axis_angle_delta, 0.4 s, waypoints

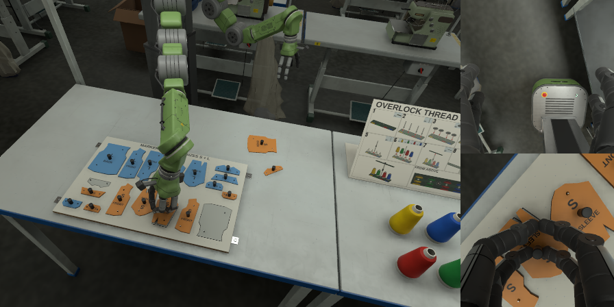R 444 -734 50, -12 -29 -95, -91 42 -1, 0, tips 18 -5 146, 18 8 146, -18 12 146, -18 -12 146. L 467 195 85, 18 0 -98, 0 -100 0, 126, tips 18 74 147, 18 -74 147, -18 -74 147, -18 74 147. Base. Camera 833 -1021 826, -31 58 -75, 85 53 6

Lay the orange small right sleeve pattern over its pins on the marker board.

right position: -0.1 0.0 -0.1; gripper: 0.0; thumb: 0.0 0.3 -0.1; index: 0.0 -0.4 -0.2; middle: 0.0 -0.4 -0.2; ring: 0.0 0.5 -0.2
left position: 0.0 0.0 0.0
base: 0.0 0.0 0.0
